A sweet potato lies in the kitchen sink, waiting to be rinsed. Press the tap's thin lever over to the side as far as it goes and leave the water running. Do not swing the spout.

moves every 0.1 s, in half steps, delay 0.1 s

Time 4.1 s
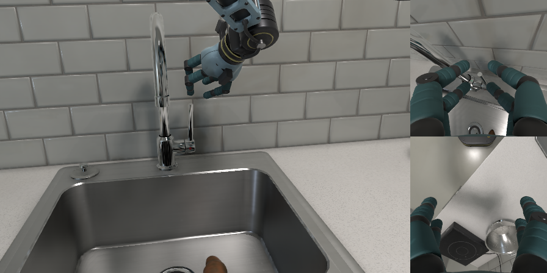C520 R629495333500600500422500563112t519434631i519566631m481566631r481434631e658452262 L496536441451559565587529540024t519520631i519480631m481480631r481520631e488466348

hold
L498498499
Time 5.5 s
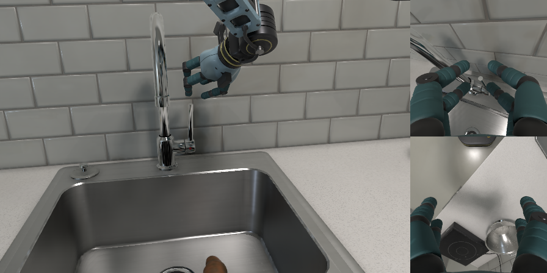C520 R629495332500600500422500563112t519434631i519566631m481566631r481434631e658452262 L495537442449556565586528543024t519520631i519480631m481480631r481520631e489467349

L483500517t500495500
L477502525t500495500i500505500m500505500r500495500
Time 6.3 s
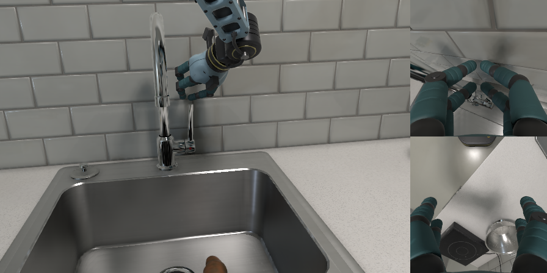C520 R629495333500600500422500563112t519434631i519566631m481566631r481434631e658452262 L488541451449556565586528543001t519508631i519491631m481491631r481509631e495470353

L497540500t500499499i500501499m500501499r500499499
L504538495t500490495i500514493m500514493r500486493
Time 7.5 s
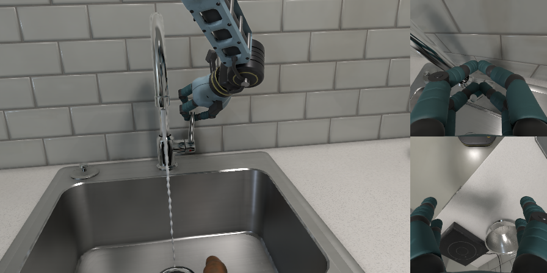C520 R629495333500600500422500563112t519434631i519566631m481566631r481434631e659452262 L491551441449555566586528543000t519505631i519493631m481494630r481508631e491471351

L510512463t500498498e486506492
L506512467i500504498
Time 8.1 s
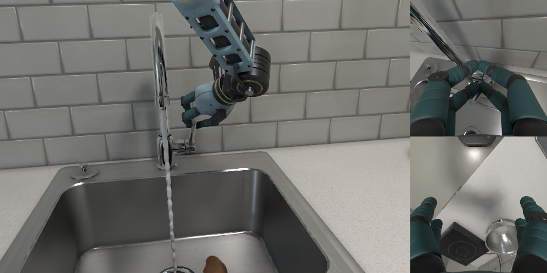C520 R629495333500600500422500563112t519434631i519566631m481566631r481434631e659452262 L492553436449555566586528543000t519506630i519493631m481493631r481508632e489472350

hold
hold
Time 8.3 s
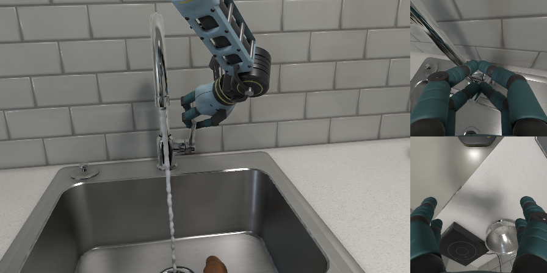C520 R629495333500600500422500563112t519434631i519566631m481566631r481434631e659452262 L492553436449555566586528543000t519506630i519493631m481493631r481508632e489472350

L501492488t500499499i500503498m500505498r500494497
L501480491t500513504i500489503m500491503r500508502
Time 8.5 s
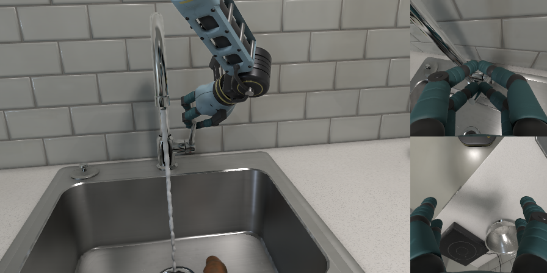C520 R629495333500600500422500563112t519434631i519566631m481566631r481434631e659452262 L492553436449555566586528543000t519506630i519493631m481493631r481508632e489472350

L506458495t500538506i500460506m500463505r500536505
L515436496t500556501i500442501m500444500r500555499
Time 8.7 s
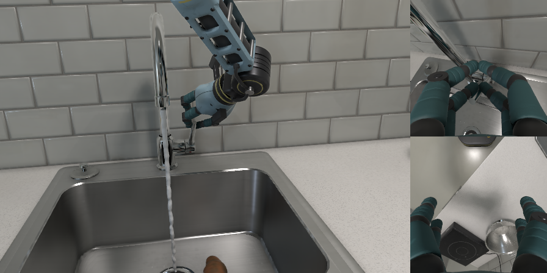C520 R629495333500600500422500563112t519434631i519566631m481566631r481434631e659452262 L492553436449555566586528543000t519508631i519492631m481492632r481509632e488472350

L527420493t500549497i500449498m500449497r500550497
L542414483i500468494
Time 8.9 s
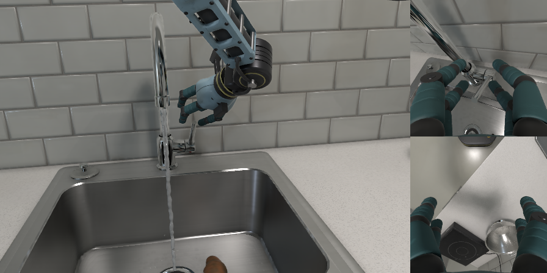C520 R629495332500600500422500563112t519434631i519566631m481566631r481434631e659452262 L493548436449556566586528543057t519538637i519464637m481467637r481533637e487471349

L557416472
L568422460i500495498r500506498
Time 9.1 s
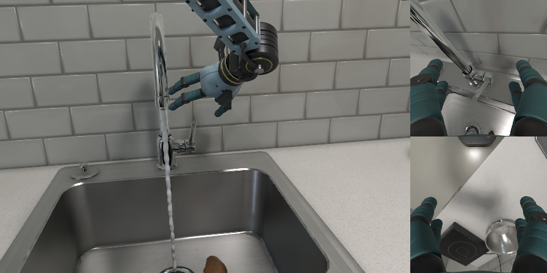C520 R629495332500600500422500563112t519434631i519566631m481566631r481434631e658452262 L497541435449556566586528543112t519565632i519436633m481437632r481562632e485467347

L571434453i500499499
L569446451t500499500
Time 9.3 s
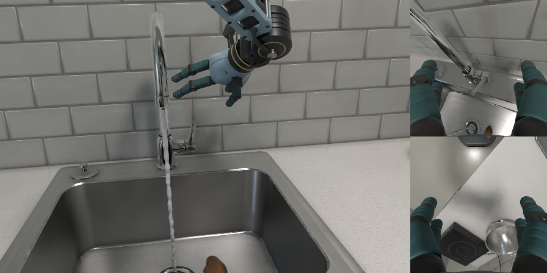C520 R629495333500600500422500563112t519434631i519566631m481566631r481434631e658452263 L501536433449556566586528543112t519567632i519433631m481435631r481565632e485466346

L563460457
L554472462
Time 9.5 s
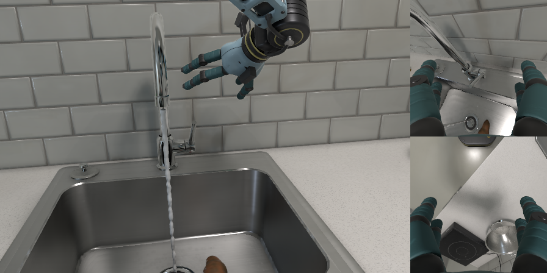C520 R629495332500600500422500563112t519434631i519566631m481566631r481434631e658452263 L508530428449556566586528543112t519566632i519434631m481434631r481566631e487462346

L543482472
L530490479
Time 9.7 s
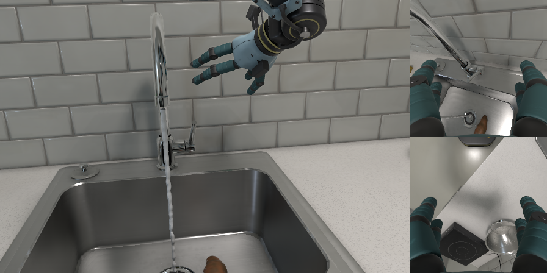C520 R629495332500600500422500563112t519434631i519566631m481566631r481434631e658452263 L512529426449556566586528543112t519566632i519434631m481434631r481566631e488461347

L515494486
L507496490
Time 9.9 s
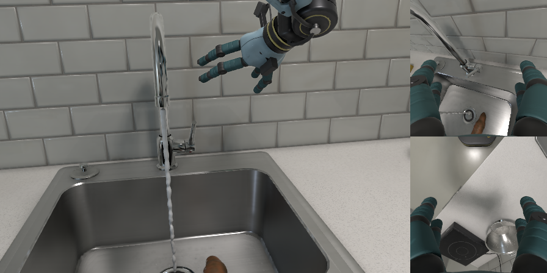C520 R629495333500600500422500563112t519434631i519566631m481566631r481434631e658452263 L514528425449556565586528543112t519566632i519434631m481434631r481566631e489460347

hold
hold
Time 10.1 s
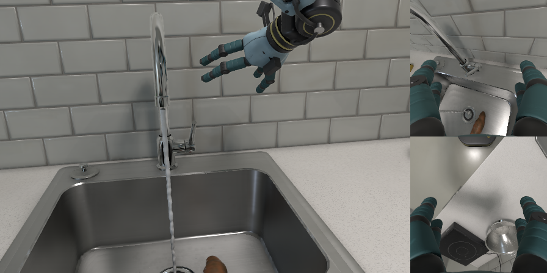C520 R629495333500600500422500563112t519434631i519566631m481566631r481434631e658452263 L515528424449556565586528543112t519566632i519434631m481434631r481566631e489460347

hold
hold
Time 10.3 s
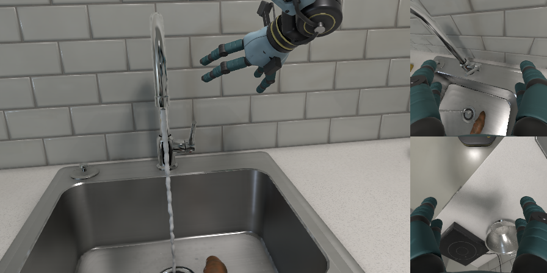C520 R629495332500600500422500563112t519434631i519566631m481566631r481434631e658452262 L515528424449556565586528543112t519566632i519434631m481434631r481566631e489460347

hold
hold
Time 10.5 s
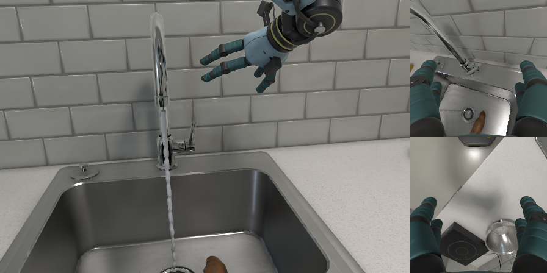C520 R629495332500600500422500563112t519434631i519566631m481566631r481434631e658452262 L515528424449556565586528543112t519566632i519434631m481434631r481566631e489460347

hold
hold
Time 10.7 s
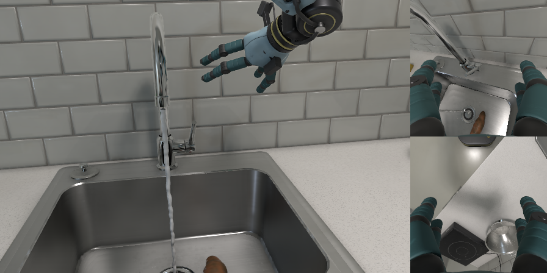C520 R629495332500600500422500563112t519434631i519566631m481566631r481434631e658452262 L515528424449556565586528543112t519566632i519434631m481434631r481566631e489460347

hold
hold
